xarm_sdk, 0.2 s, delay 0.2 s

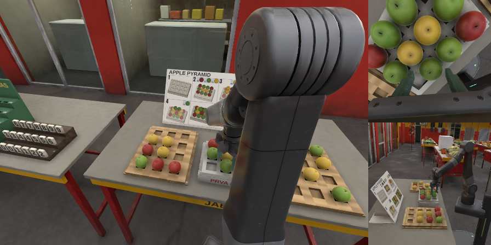R 394 176 88, 1 0 -100, -38 -92 0, 67. Base. Camera -97 50 626, 67 45 -59, 56 -83 0
arm.set_servo_cartesian([394.2, 176.0, 87.7, -179.9, -0.4, -22.4])
arm.set_gripper_position(517)
base.move(0.0, 0.0, 0.0)

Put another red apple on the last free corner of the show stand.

arm.set_servo_cartesian([359.5, 243.3, 124.7, -179.9, -0.4, -22.4])
base.move(0.1, 0.1, 0.0)
